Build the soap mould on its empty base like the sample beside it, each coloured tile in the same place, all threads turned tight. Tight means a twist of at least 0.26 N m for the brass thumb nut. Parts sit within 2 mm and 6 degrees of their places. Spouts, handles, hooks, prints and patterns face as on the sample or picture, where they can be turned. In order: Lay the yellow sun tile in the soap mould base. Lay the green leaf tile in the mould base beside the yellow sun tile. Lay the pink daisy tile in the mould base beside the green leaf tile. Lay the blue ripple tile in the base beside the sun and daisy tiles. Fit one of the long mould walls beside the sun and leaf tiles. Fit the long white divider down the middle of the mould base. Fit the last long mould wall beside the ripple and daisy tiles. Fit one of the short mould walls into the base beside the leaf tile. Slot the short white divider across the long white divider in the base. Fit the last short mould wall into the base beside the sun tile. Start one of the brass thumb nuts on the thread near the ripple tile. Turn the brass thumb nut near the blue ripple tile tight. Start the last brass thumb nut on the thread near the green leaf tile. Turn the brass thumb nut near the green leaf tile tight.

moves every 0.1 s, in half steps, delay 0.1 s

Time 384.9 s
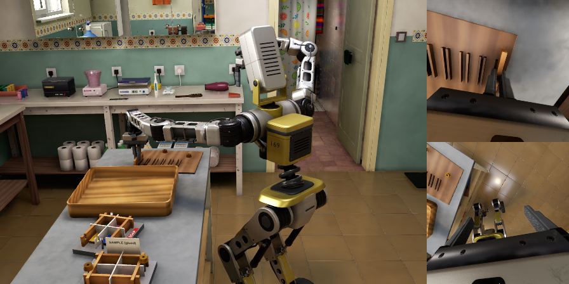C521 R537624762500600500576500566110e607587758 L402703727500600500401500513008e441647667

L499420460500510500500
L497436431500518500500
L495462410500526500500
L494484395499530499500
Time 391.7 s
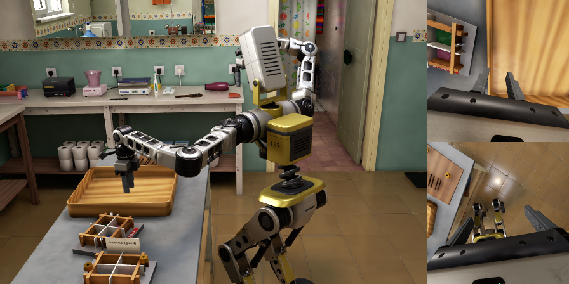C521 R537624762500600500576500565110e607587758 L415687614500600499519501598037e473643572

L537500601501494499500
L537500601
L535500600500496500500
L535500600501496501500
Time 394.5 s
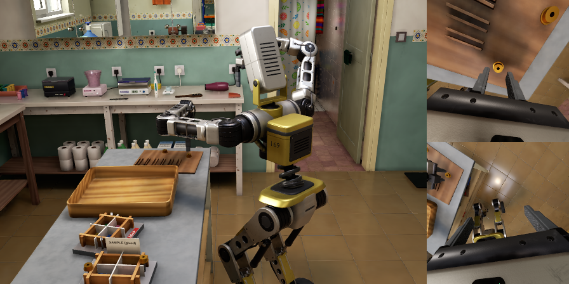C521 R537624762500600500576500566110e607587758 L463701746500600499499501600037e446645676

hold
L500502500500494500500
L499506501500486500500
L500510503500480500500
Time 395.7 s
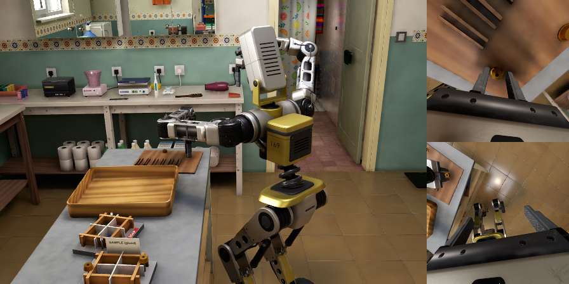C521 R537624762500600500576500566110e607587758 L463709746500600500473500596037e447649676

L500500500500500500479
hold
hold
hold
hold
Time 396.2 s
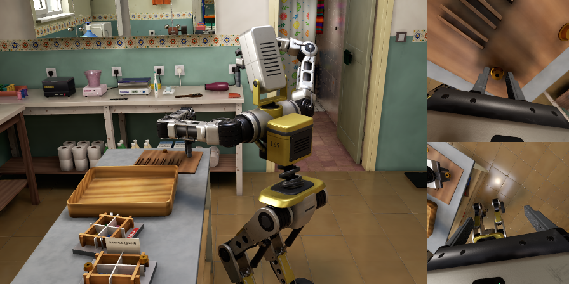C521 R537624762500600500576500566110e607587758 L463709746500600500473500596036e447649676

hold
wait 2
L500478500500500500490
L500454497
L495428487500496500500
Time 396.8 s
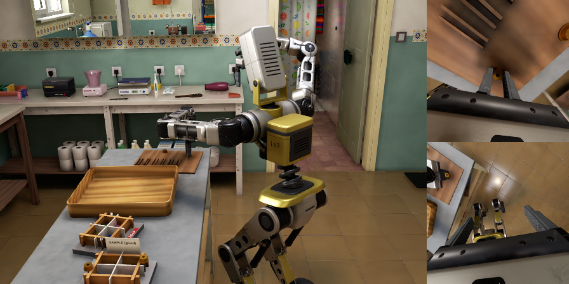C521 R537624762500600500576500566110e607587758 L463707746500600500473500596023e447648676

L489416471500490500500
L483428442500484500500
L475454416499476499500
L471478403499470499500
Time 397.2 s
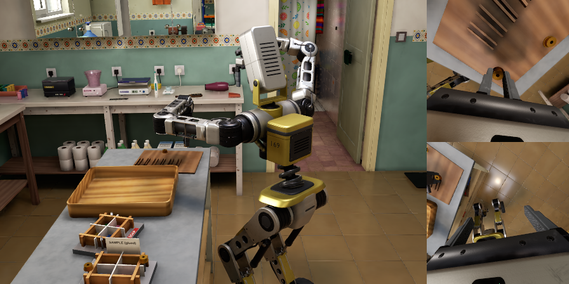C521 R537624762500600500576500566110e607587758 L460691740499600500467499594023e443641670

L468494398499470499500
L469502396499470499500
L469502396500468500500
L469500396500468500500e494494393
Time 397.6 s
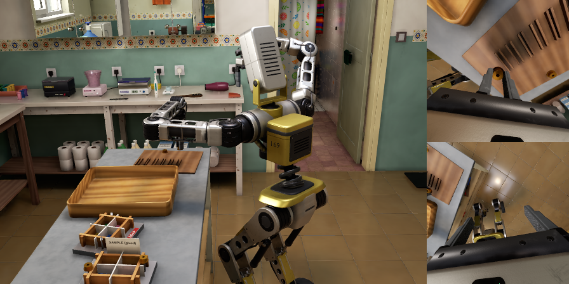C521 R537624762500600500576500566110e607587758 L454689718500600500447500585023e436640648

L469500396499470499500
L469502396499470499500
L469500396499470499500
L468500398499470501500
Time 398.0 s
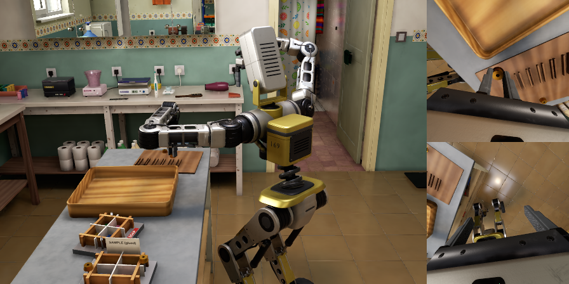C521 R537624762500600500576500566110e607587758 L446689692500600501426500568023e438640618

L468500398499468501500
L469500396499468499500
L469500396499470499500
L468500398500470500500
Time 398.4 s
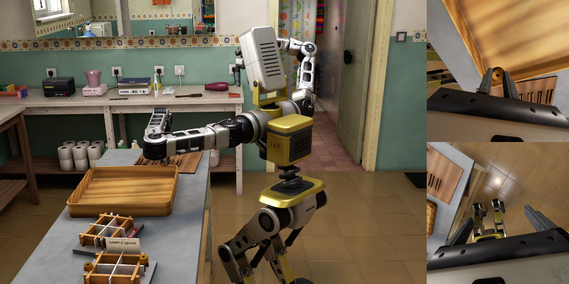C521 R537624762500600500576500566110e607587758 L440689673500600500414500551023e444641601

L468500398500470500500
L468500398499470501500
L468500398499470501500
L468500398499470499500
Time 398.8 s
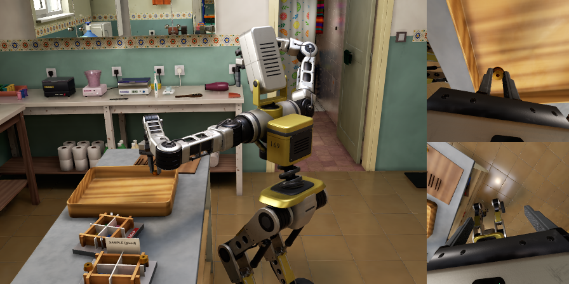C521 R537624762500600500576500566110e607587758 L433689650500600501405500530023e458642583

Re500498500 L469500396499470499500e561506456
L469500396499468501500e558506462
L468500398499468501500e556508467
L468500398500470500500
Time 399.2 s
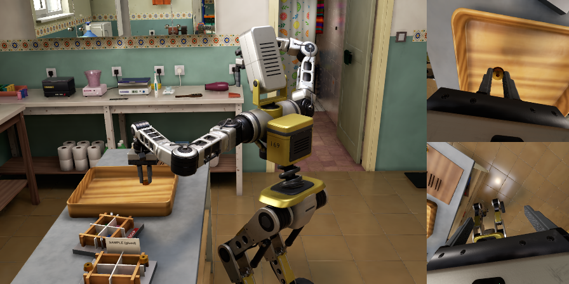C521 R537624762500600500576500566110e607587758 L426689628500600500400500507023e472643572

L469500399500470500500
L469498396499470501500
L469498396499470501500e522502491
L468500398499468499500e514502494
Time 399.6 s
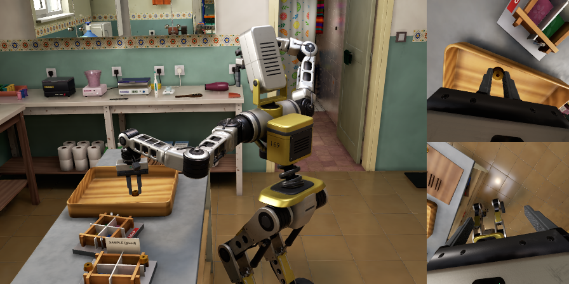C521 R537624762500600500576500566110e607587758 L420689605500600501401500484023e481643568

L469500399499468499500e504498498
L468500398499470501500e500498500
L468500398499470501500e492498503
L468500398499470501500e483494506
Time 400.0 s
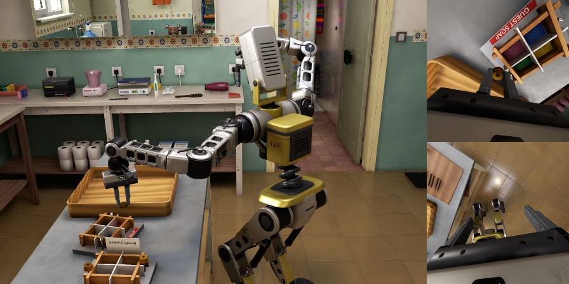C521 R537624762500600500576500566110e607587758 L413689583500600500408500462023e483643567

L466498399499470501500e473494511
L466498399499470501500e462496517
L468500403499470501500
L474506420497476500500
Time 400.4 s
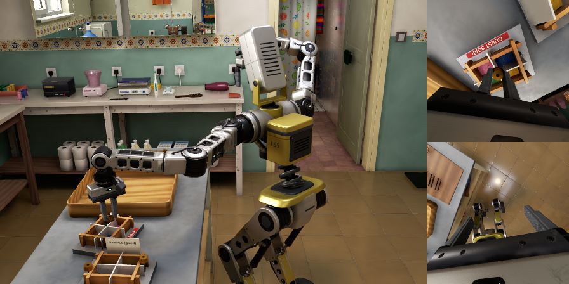C521 R537624762500600500576500566110e607587758 L406689560500600501419500442023e477642570

L480512443497484500500
L488516472499492501500
L496518493
hold
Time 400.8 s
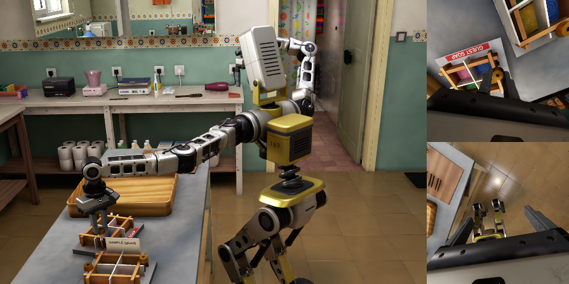C521 R537624762500600500576500566110e607587758 L402691547500600500427500431023e469641575

L499502501
L499500501
hold
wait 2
L501506499
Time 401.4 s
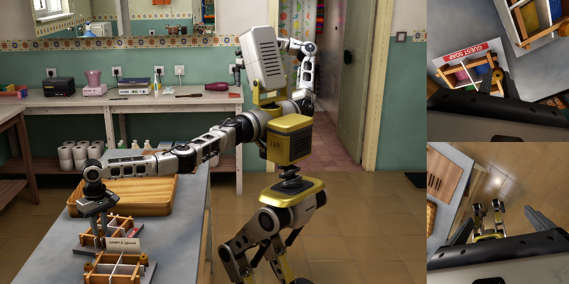C521 R537624762500600500576500566110e607587758 L402693547500600500427500431023e469642574

L503514497
L503516497
L500514500
hold
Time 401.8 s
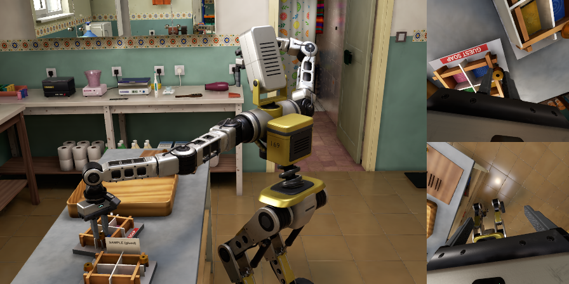C521 R537624762500600500576500566110e607587758 L402695547500600500427500431023e469642574

L500502500
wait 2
L500500500500528500500
L500500500500560500500
L500500500500584500500
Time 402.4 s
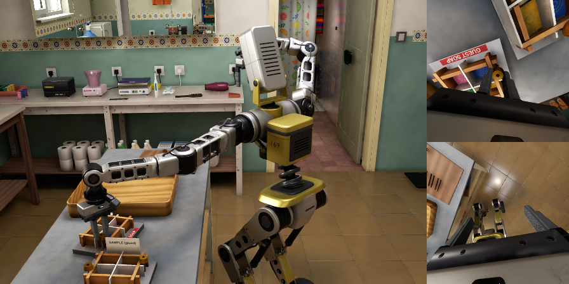C521 R537624762500600500576500566110e607587758 L402696547500600500422500437023e469642574

L500500500500600500500e500504500
L500500500500608500500
L501502501500608500500
L501502501500608500500
